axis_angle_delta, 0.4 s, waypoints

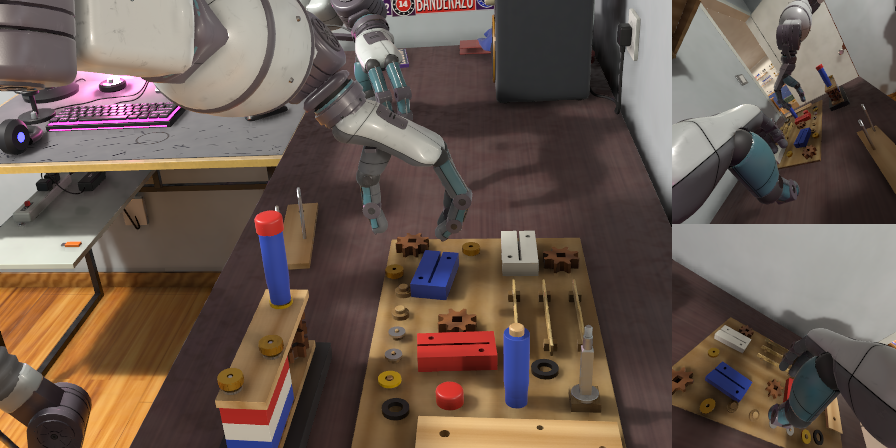R 736 -153 154, 0 0 -100, 97 -25 0, 62, tips 22 17 154, 34 99 155, 9 99 155. L 734 197 155, 10 -40 -91, -21 89 -41, 60, tips 21 -18 154, 30 -99 155, 6 -99 154. Base. Camera 666 -1069 634, -2 89 -46, 100 -2 -10

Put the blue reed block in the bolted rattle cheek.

right position: 0.4 1.2 0.6; rotation: -0.97 -0.25 0.00 0.1; gripper: 6.2; thumb: 0.0 0.1 0.0; index: 0.0 0.0 0.0; middle: 0.0 -0.1 0.0
left position: -0.3 0.6 -0.9; rotation: -0.37 -0.17 -0.91 2.2; gripper: 6.1; thumb: 0.0 0.1 0.0; index: 0.0 0.0 0.0; middle: 0.0 0.0 0.0
base: 0.1 -0.1 0.0
